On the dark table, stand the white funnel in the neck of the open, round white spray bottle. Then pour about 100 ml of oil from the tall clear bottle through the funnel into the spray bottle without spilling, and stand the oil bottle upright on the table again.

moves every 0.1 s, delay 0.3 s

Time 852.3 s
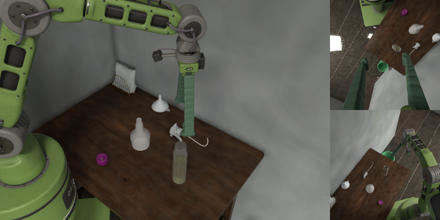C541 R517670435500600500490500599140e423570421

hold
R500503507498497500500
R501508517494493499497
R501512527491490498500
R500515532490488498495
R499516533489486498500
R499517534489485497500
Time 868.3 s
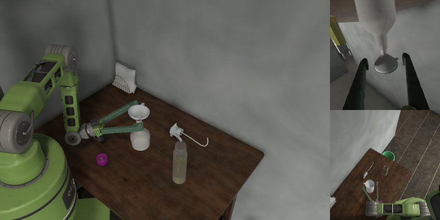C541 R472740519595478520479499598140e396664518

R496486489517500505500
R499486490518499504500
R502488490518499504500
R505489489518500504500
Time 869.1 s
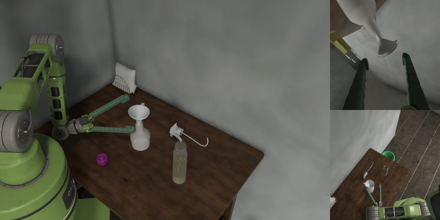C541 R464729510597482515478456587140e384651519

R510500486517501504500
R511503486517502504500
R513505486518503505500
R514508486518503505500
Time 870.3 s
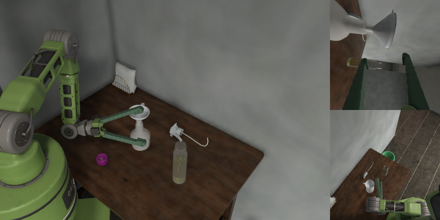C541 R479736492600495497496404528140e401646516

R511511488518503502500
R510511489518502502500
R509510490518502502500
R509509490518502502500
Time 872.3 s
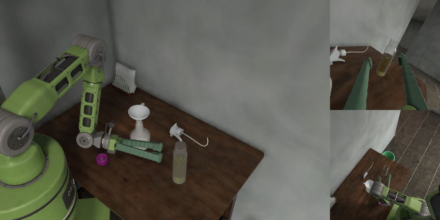C541 R497755472598519489499455411111e429647505

R505505493517503501500
R505505494515504501500
R506505495513503501500
R506504496511502500500
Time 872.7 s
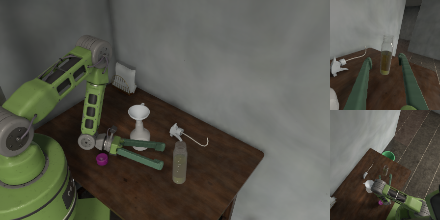C541 R499758468597523490494481402111e434647502

R504503497507502500500
hold
hold
hold
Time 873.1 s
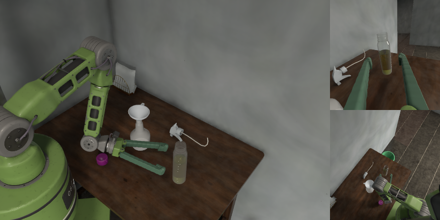C541 R502760466596526490490499401111e439646499

R514504499500499500497
R528507498500500500486
R534509496
R531508497500499500474
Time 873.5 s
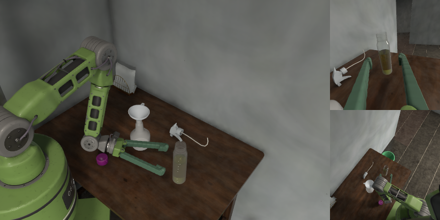C541 R502760466596526490489500401111e439646498

R525507498
R519505498
R510503499
hold
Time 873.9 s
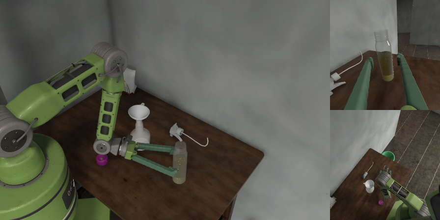C541 R516763465596525490489500401094e450648490

hold
R500499500500500500465
hold
hold
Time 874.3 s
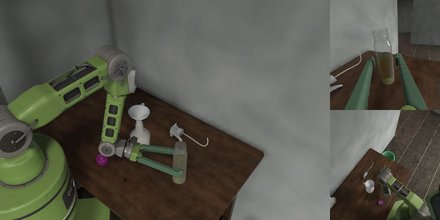C541 R520765465596526490490500401085e454649486

hold
hold
hold
hold
hold
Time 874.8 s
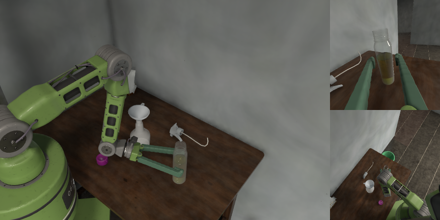C541 R520764465596526490490500401085e454649486

hold
hold
hold
hold
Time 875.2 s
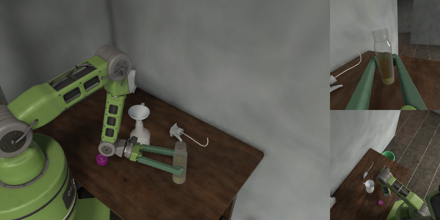C541 R520764465596525490490500401061e454649486

hold
hold
R497490501498500501500
R493479502496500501500
R486472505492499500500
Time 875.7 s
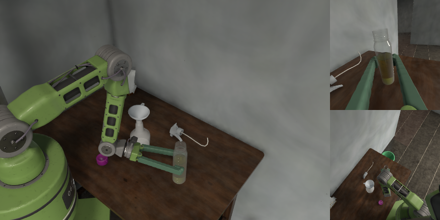C541 R520764465596525490490500401061e454649486

R481471507488499500500
R476473510485499501500
R472476511483498501500
R468479512483498500500
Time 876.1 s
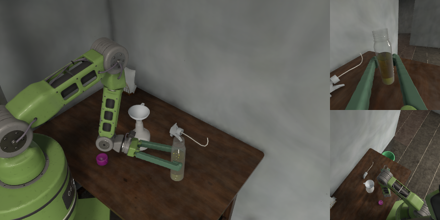C541 R516757466596526489491494401061e450641488

R465482514483498500500
R461486515483498500500
R458488516483498501500
R460490515482498501500
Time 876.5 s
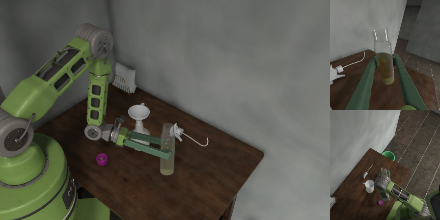C541 R505747470596525486494470405061e435631496

R464491514482498500500
R470491513483498500500
R476491511483498500500
R482491509483499500500
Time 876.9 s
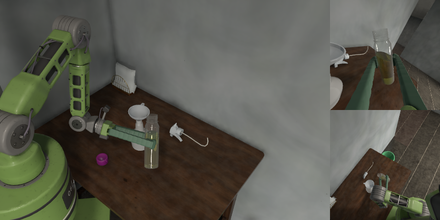C541 R487742477596522483497446416061e414628506

R487491509483499500500
R491491508483499500500
R494491506485499500500
R497492505487499500500
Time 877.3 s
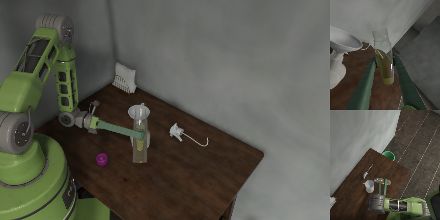C541 R476738481596517480499426432061e399628511

R499494504489500500500
R500497503494500500500
hold
hold
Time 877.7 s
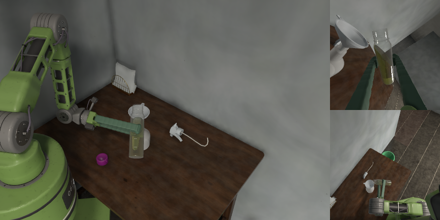C541 R473734484597513478500413451061e394628511

hold
R500499500499500500500
hold
hold
